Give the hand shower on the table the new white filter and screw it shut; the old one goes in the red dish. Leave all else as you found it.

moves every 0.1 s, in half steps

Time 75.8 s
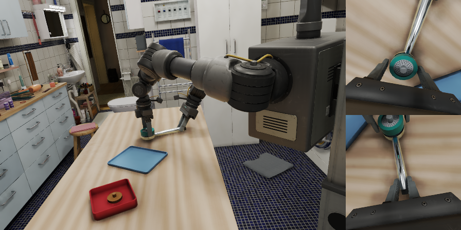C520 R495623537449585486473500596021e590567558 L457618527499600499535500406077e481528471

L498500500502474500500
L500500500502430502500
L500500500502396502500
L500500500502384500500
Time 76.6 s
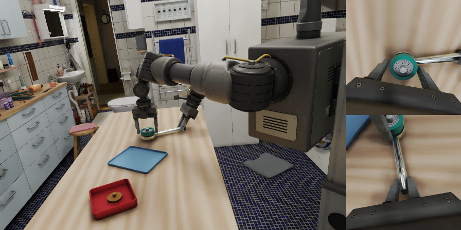C520 R495623537449585486473500596021e590567558 L457618527498600500600502502077e480535471

L500500500500380500500e503496504
L500498500502382500500
L502500500502382500500e498504500
L500498500502382500500e500496500
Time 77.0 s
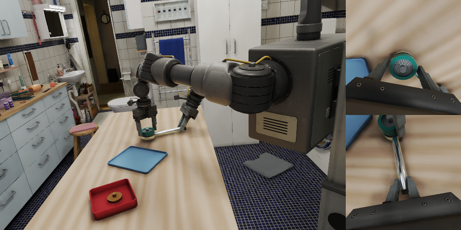C520 R495623538449585486473500596021e590567558 L457618527499600500565501576077e480535471

L500502498500382502500e505496505
L500502498502382502500
L502498502502380500500e502498500
L500498500502382500500e498494500
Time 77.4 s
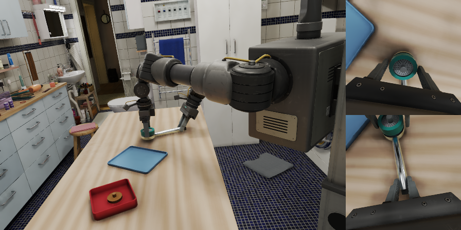C520 R495623537449585486473500596021e590567558 L457618527498600500488500599077e480535471

L500498500502382500500e502498500
L502500498502382500500e498504500
L500500500502380500500e502500500
L500500500502382500500
